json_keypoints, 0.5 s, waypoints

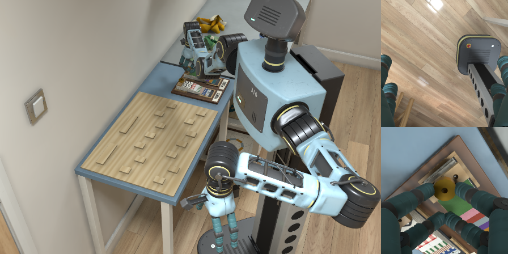R 41 -724 64, 1 0 -100, -99 -17 -1, 19, tips 18 -17 131, 19 18 131, -19 6 126, -19 -6 126. L 384 369 397, 0 0 -100, 0 -100 0, 112, tips 19 66 131, 19 -66 131, -19 -66 131, -19 66 131. Base. Camera 676 936 1288, -27 -69 -67, -94 35 2
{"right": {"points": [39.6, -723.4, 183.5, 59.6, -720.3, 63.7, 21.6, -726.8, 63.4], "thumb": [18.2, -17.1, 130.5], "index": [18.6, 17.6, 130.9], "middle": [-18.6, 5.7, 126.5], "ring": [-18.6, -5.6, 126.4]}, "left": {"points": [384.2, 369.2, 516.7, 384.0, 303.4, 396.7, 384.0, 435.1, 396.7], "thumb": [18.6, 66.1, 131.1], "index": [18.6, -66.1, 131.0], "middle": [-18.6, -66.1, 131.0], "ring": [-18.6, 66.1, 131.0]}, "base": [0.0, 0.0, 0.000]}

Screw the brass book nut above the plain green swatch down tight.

{"right": {"points": [57.0, -729.2, 183.9, 65.7, -738.7, 64.0, 49.3, -719.4, 63.9], "thumb": [18.2, -15.6, 130.0], "index": [18.6, 14.7, 129.9], "middle": [-18.6, 4.7, 126.0], "ring": [-18.6, -4.7, 125.9]}, "left": {"points": [384.4, 369.2, 516.7, 384.3, 303.2, 396.7, 384.3, 434.9, 396.6]}, "base": [-0.1, 0.0, 0.000]}
